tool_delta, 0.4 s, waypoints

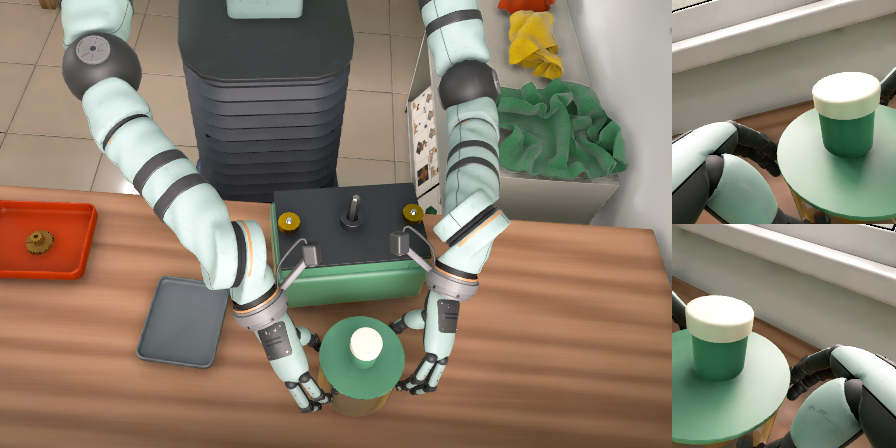R 40 737 248, 50 86 6, 11 1 -99, 55, tips 13 5 105, 18 73 105, 4 73 105. L 142 736 267, -48 87 -12, -25 0 97, 55, tips 12 -5 105, 18 -73 106, 3 -73 106. Base. Camera 791, 7 84 54, 100 -8 0

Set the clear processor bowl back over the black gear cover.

R506499503500500500501t500500500i499499500m500500500 L506501502500501500501t500500500i500500500m500500500 B500500500
